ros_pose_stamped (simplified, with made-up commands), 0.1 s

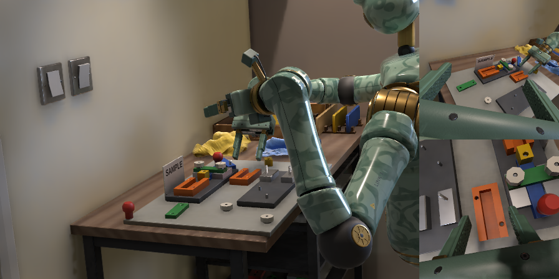R 554 -108 924, 2 63 -78, 100 -2 0, 58. L 423 294 1134, 76 -60 -27, -62 -78 0, 110. Base. Camera -116 1630 1394, 40 -89 -22, -92 -40 -7
right_pose: {position: {x: 0.5544, y: -0.1076, z: 0.9239}, orientation: {x: -0.672, y: -0.661, z: -0.240, w: 0.233}}
right_gripper: {position: 0.0576}
left_pose: {position: {x: 0.4231, y: 0.2938, z: 1.1345}, orientation: {x: 0.752, y: -0.263, z: 0.572, w: 0.197}}
left_gripper: {position: 0.1100}
base: {forward: 0.0000, left: 0.0000, turn_left: 0.000}

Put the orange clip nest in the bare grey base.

right_pose: {position: {x: 0.5537, y: -0.1036, z: 0.9164}, orientation: {x: -0.672, y: -0.661, z: -0.240, w: 0.232}}
left_pose: {position: {x: 0.4230, y: 0.2937, z: 1.1345}, orientation: {x: 0.752, y: -0.263, z: 0.572, w: 0.197}}
base: {forward: 0.0000, left: 0.0001, turn_left: 0.000}
